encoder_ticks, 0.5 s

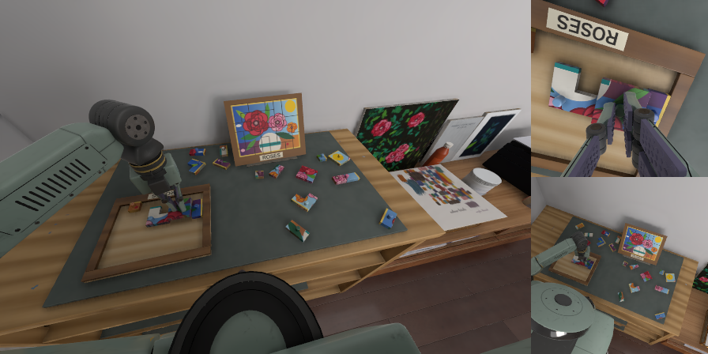R joints -92 104 72 124 68 96 -53, 556 166 59, 0 0 -100, 29 -96 0, 9. Torso joints 606. Base. Camera 234 -16 465, 67 -14 -73, -20 -98 0
1000,3230,2868,3462,2824,3144,1448,9,606,0,0,2048

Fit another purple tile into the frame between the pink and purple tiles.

999,3220,2887,3474,2842,3131,1444,24,606,0,0,2048
